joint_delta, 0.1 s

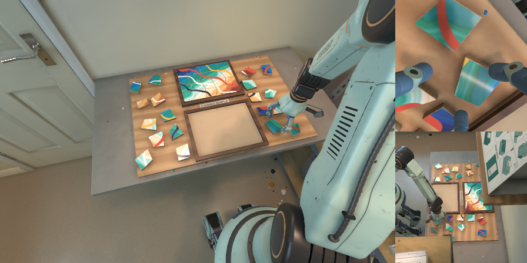R joints 32 27 117 9 29 -142, 354 -229 51, 1 0 -100, -22 98 0, 69, tips 0 -43 146, 36 21 146, -36 21 146. Torso joints 273. Base. Camera 37 195 685, 47 -11 -87, -23 -97 0

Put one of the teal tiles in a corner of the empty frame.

R497508503503489494501t500500500i501500500m499500500 B500500500
